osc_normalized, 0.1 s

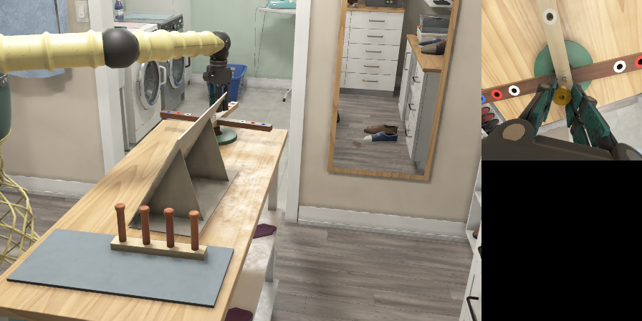R 839 297 125, 0 1 -100, -63 77 0, 27. Camera 891 -1576 715, 2 92 -40, 100 -1 1

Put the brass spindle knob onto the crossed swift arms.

[-0.009, -0.003, -0.003, 0.000, 0.000, 0.000, 1.00]
